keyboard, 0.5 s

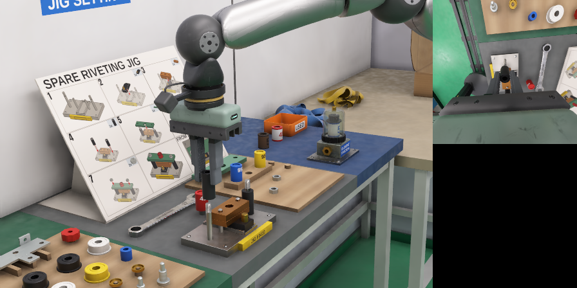R -29 364 978, 1 100 1, -83 0 56, 21. Camera 495, -1 30 95, 100 4 0

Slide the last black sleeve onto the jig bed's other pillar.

> a2 f6 s2 x21
